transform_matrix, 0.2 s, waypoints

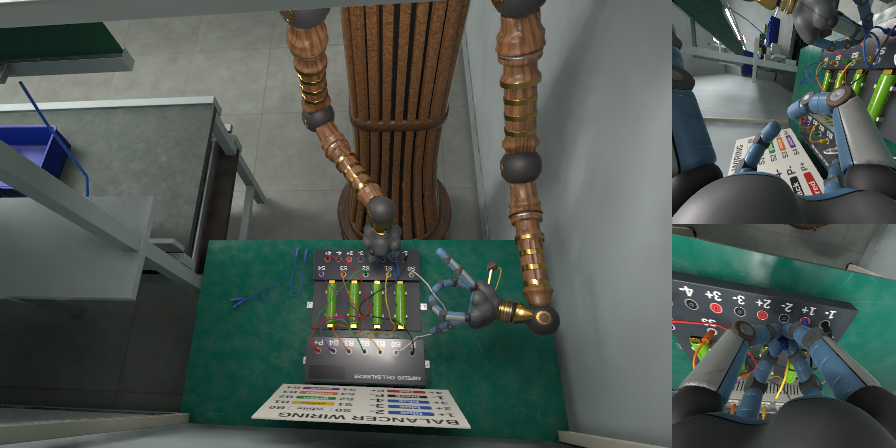R 466 -59 97, 13 2 -99, 57 82 9, 6, tips 0 -16 179, 12 -3 182, -1 10 180, -13 1 179. L 653 75 303, -27 -94 -20, -78 33 -53, 21, tips 0 20 163, 146 0 157, 0 -20 163, -143 0 160. Base. Camera 934 -63 1466, -39 -11 -92, -4 99 -10
right matrix: -0.815 0.566 0.128 0.466 0.572 0.820 0.019 -0.059 -0.094 0.089 -0.992 0.097; gripper: 0.006; thumb: 0.000 -0.016 0.179; index: 0.012 -0.003 0.182; middle: -0.001 0.010 0.180; ring: -0.013 0.001 0.179
left matrix: -0.568 -0.779 -0.266 0.653 -0.011 0.331 -0.944 0.075 0.823 -0.533 -0.197 0.303; gripper: 0.021; thumb: 0.000 0.020 0.163; index: 0.146 0.000 0.157; middle: 0.000 -0.020 0.163; ring: -0.143 0.000 0.160
base: 0.000 0.000 0.000

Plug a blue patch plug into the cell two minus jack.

right matrix: -0.811 0.562 0.162 0.468 0.574 0.818 0.036 -0.055 -0.112 0.122 -0.986 0.088; gripper: 0.000; thumb: 0.000 -0.003 0.172; index: -0.013 0.000 0.167; middle: 0.000 -0.011 0.167; ring: 0.006 0.000 0.168
left matrix: -0.568 -0.777 -0.269 0.653 -0.014 0.336 -0.942 0.074 0.823 -0.532 -0.202 0.302; middle: 0.000 -0.021 0.163; ring: -0.146 0.000 0.157
